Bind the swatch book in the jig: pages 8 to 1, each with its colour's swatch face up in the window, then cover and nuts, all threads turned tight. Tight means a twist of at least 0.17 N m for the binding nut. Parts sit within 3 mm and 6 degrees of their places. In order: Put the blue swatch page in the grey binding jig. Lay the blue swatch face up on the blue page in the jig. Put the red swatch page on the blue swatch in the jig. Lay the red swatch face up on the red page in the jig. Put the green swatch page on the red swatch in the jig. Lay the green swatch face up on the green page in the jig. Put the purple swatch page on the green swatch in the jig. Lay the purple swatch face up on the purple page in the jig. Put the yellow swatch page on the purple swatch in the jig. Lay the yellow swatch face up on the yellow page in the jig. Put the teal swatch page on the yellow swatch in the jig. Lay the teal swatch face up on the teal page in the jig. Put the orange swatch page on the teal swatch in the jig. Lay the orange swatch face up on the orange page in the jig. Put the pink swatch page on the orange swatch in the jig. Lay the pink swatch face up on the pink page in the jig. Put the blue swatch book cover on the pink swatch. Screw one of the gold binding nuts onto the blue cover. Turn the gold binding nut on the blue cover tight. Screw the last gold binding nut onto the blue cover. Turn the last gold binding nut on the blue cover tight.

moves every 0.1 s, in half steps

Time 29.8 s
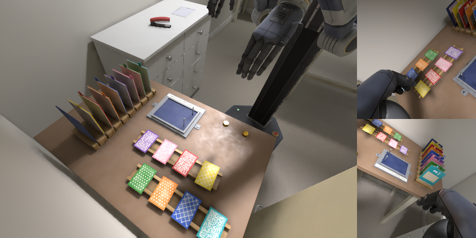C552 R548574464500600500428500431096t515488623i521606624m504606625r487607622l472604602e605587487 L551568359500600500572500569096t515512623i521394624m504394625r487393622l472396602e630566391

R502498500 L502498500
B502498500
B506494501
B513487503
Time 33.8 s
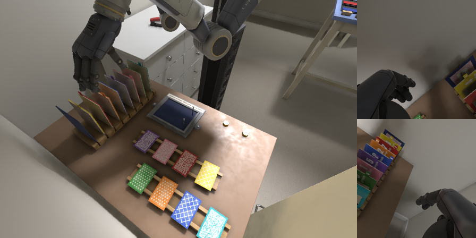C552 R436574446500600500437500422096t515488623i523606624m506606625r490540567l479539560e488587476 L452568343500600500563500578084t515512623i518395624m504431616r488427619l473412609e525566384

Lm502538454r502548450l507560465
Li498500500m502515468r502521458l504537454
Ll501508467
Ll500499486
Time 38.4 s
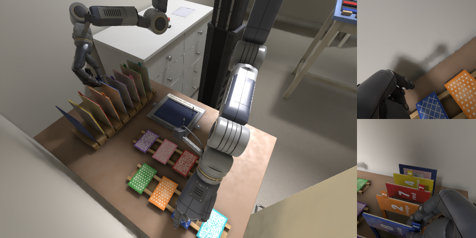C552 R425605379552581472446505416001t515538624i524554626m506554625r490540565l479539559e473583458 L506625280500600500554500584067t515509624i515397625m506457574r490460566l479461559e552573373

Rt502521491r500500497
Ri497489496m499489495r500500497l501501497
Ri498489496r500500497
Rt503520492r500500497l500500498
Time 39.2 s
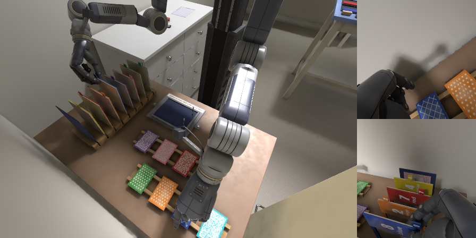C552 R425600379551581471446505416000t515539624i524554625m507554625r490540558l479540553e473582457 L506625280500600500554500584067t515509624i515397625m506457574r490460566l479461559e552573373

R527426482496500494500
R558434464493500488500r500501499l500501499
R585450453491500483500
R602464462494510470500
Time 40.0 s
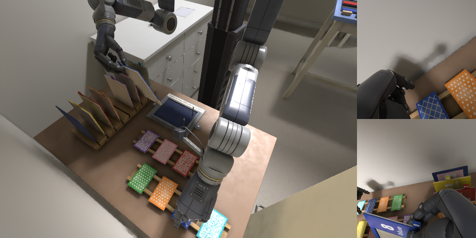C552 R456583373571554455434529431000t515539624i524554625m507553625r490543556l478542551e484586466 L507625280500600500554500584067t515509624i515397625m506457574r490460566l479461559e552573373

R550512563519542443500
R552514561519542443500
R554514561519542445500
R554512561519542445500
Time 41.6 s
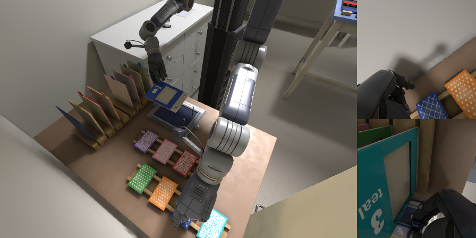C552 R479621399536507407494600506000t515539624i524554625m507553625r490543556l478542551e505578509 L506625280500600500554500584067t515509624i515397625m506457574r490460566l479461559e552573372

hold
R500498502500502500500
hold
R500498502500500500500
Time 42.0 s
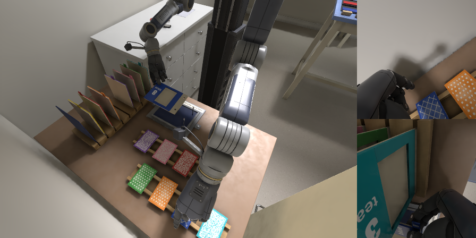C552 R478622398536508407495600506000t515539624i524554625m507553625r490543556l478542551e505578509 L506625280500600500554500584067t515509624i515397625m506457574r490460566l479461559e552573372

hold
R502498500
R513496491498502502500t503521491i498491496
R523492479498504502500
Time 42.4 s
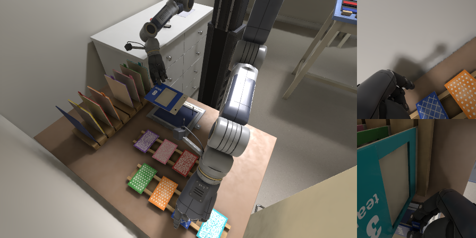C552 R479622397535508407494600506000t516539624i524554625m507553625r490543556l478542551e505578509 L506625280500600500554500584067t515509624i515397625m506457574r490460566l479461559e552573372

R529492474498506502500
R529492474496506504500
R527496480498504502500
R523500485
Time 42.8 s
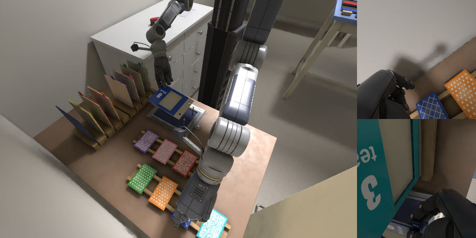C552 R485621392532507405493600505000t516539624i524554625m507554625r490543556l478542551e504578509 L506625280500600500554500584067t515509624i515397625m506457574r490460566l479461559e552573372

R521502489
R517502491
R510504495
R504506500
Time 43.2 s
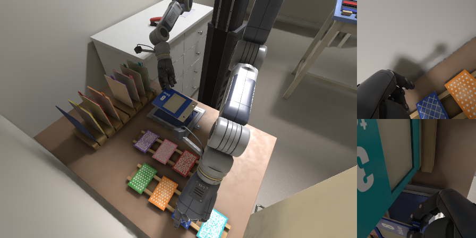C552 R489622389531507405493600505000t516539624i524554625m507554625r490543556l478542551e504579508 L506625280500600500554500584067t515509624i515397625m506457574r490460566l479461559e552573372

R500510502
R500510502
R500510502502500504500
R500508502506500506500
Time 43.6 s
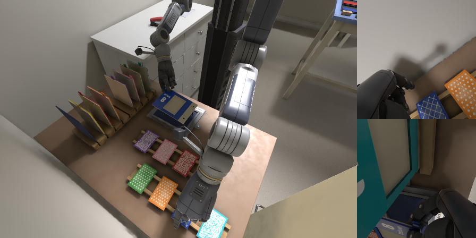C552 R489624389531508405492599506000t516539624i524554625m507554625r490543556l478542551e503579508 L506625280500600500554500584067t515509624i515397625m506457574r490460566l479461559e552573372

R502508502508500506500
R504510500506500504500
R502510500506500504500
R500510500508500506500
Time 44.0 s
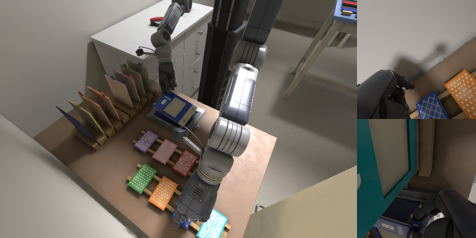C552 R489626389531514406488599511000t516539624i524554625m507554625r490543556l478542551e503579506 L506625280500600500554500584067t515509624i515397625m506457574r490460566l479461559e552573372

R502510500508500506500
R502508500508502504500
R502504502
hold
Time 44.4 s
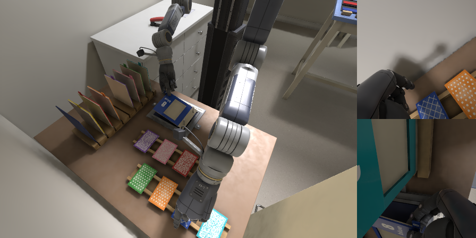C552 R489629388530520407486598517000t516539624i524554625m507554625r490543556l478542551e503580505 L506625280500600500554500584067t515509624i515397625m506457574r490460566l479461559e552573372

R500500502
hold
hold
hold
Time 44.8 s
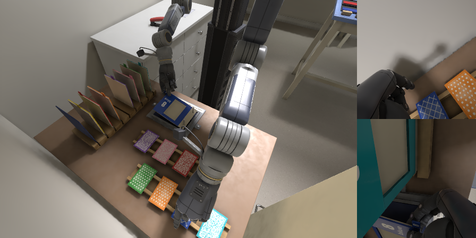C552 R489629388530520407486598517000t516539624i524554625m507554625r490543556l478542551e503580505 L506625280500600500554500584067t515509624i515397625m506457574r490460566l479461559e552573372

R502496502508500504500t501511496i499495498m499494497 L500512502
R502496502514500505500t500501500i500499500m500499500 L500528502
R500496502518502507500t500499500i500502500m500501500 L500538502
R500496504520502507500t500498500i500503500m500503500 L500538502
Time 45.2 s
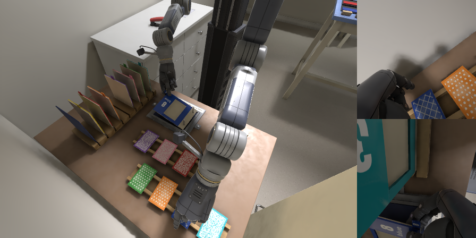C552 R489629389528530409483595526003t516537624i525555626m507555626r490543556l478542551e502581503 L506631280500600500554500584067t515509624i515397625m506457574r490460566l479461559e552573372

R496498508525502509500t500497499i500504499m500504499 L500536502
R493502514529502510500t500494500i500506500m500508500r500499502l500499501 L500530502t500495501i500505501
R488498527520502507500i499505500m500506500r501497503l500500503 L500516504t500494501i500506501
R482494539510500503500t499497500r500498506l500499503 Lt500495500i500505500
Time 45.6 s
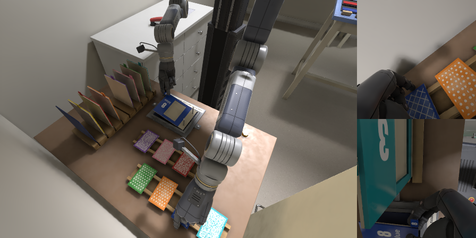C552 R487629392525548416477588543015t516532624i524562625m507562625r490541558l478541552e499583499 L506637279500600500554500584061t515505625i515402626m506457574r490460566l479461559e551572371

R479484543504494506500t499499500r500499504l501498506 L502498504500500502500t500497500i500504500
R476466541499486510500r500500503e512488529 Lt500497500i500504500
R472438540493474518500r500500502l500500503e510486533 Lt500499500i500502500
R470414540490460529500r500500502l500500502e510486531 Lt500496501i500503501m500500497r500500498l500500498
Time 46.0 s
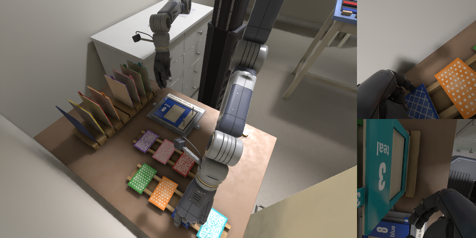C552 R482621401530550418466585539016t515531624i524562625m507563625r490540563l478539558e503580505 L506637280499600500554500584058t515503625i515405625m506457574r490460566l479461559e552572371

R466394540486450535500r500500502 Lt500495501i500505501r500500497
R460382540484446537500r500500502 Lm500500497r500500497l500500497
R444384531486446539500r500500502 Lm500500497r500500497
R427398514486448537500 Lr500499498l500499498
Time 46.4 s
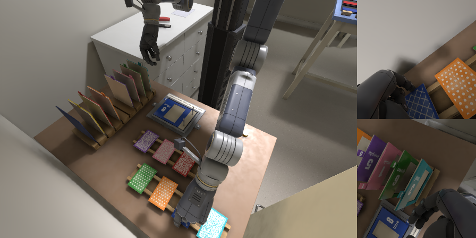C552 R473597409546553428433573511016t515531624i524562625m507563625r490540565l478539559e504579508 L506637280499600500554500584057t515503625i515405626m506457571r490460563l479461556e552572371

R403430486490460529500 Lm500500498r500499498
R385460461491472521500
R380476443493474516500
R382484433493472518500
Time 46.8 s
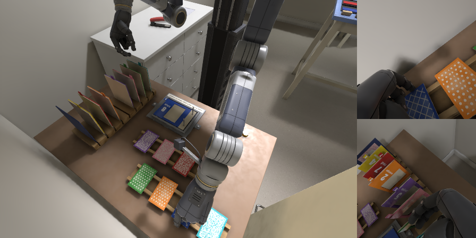C552 R450586402554557438422561487016t515531624i524562625m507563625r490540566l478539559e492587480 L506637280499600500554500584057t516503625i515405626m506457569r490459561l478460555e552572371

R391488422490464527500
R401488416486454535500
R412488409486446541500
R422488404485442545500
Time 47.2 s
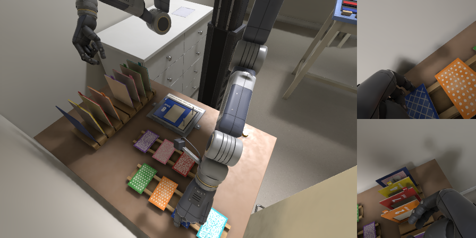C552 R428584384559565452420539455016t515531624i524562625m507563625r490540566l478539559e474583457 L506637280499600500554500584057t516503625i515405626m506457569r490459561l478460555e552573371

R428494406485442545500 L500498502
R435506414486444541500
R450534441488456533500
R466562468491470525500
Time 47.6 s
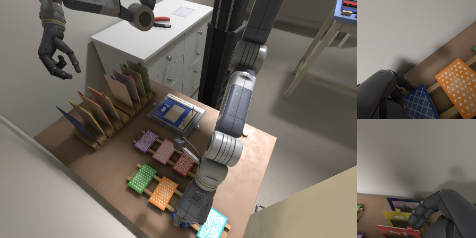C552 R413586367556577469439512422016t515531624i524562625m507563625r490540566l478539559e459573446 L506637279499600500554500584057t516503625i515405626m506457569r490459561l478460555e552573371

R481566485493482516500
R490552495497490510500
R498530500498496506500
R502510500
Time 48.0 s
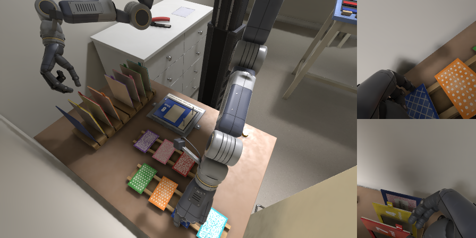C552 R410597365552580471446505416016t515531624i524562625m507563625r490540566l478539559e457572446 L506637280499600500554500584057t516503625i515405626m506457569r490459561l478460555e552573372

hold
R502500502
L500494502
L500478502
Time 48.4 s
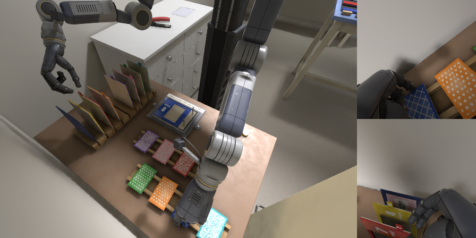C552 R410598364552581471446505416016t515531624i524562625m507563625r490540566l478539559e458573446 L506637280499600500554500584057t516503625i515405626m506457569r490459561l478460555e552573372

L500456506
L501430516
L498416532
L494432566500500498500
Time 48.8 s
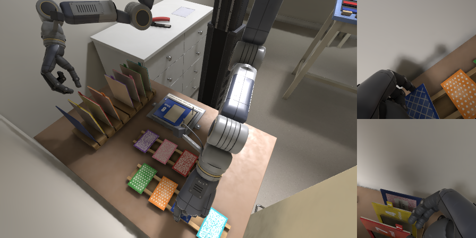C552 R410598364552581471446505416016t515531624i524562625m507563625r490540566l478539559e458573446 L506624283499600500554501584057t516503625i515405626m506457569r490459561l478460555e553575376

L490456601
L487480623
L486494629
L486500629
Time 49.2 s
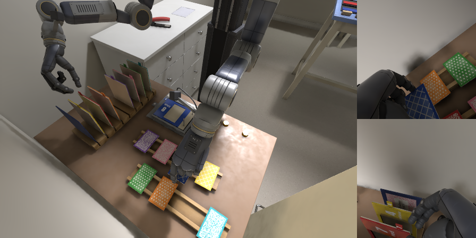C552 R410598365552581471446505416016t515531624i524562625m507563625r490540566l478539559e458573446 L503618307500600499554501584057t516503625i515405626m506457569r490459561l478460555e558584394

L486500629502502498500
L486500629
L486502629500500498500
L486502629
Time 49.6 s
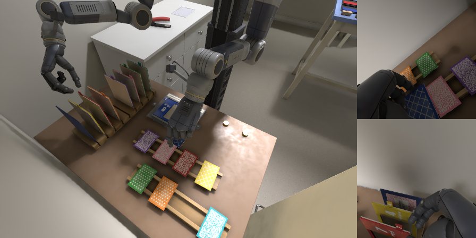C552 R410598365552581471446505416016t515531624i524562625m507563625r490540566l478539559e458572446 L500618335501600499554500584057t515503625i515405626m506457569r490459561l478460555e569587410

L486500629
L487504625
L489512615
L491534587
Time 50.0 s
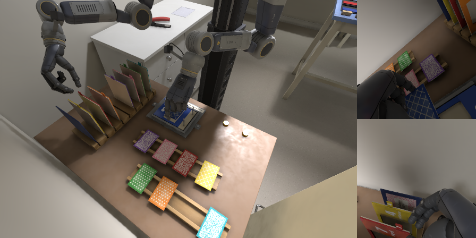C552 R410598365552581471446505416016t515531624i524562625m507563625r490540566l478539559e458572446 L497619362501600499554500584057t516503625i515405626m506457569r490459561l478460555e580586418

L493556556
L496558532500502500500
L499546516
L502526508
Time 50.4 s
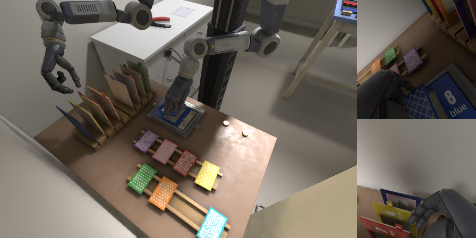C552 R410598365552581471446505416016t515531624i524562625m507563625r490540566l478539559e458572446 L496630370502600498555500584057t516503625i515405626m506457569r490459561l478460555e584585420

L502508504
hold
hold
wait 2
L502500498
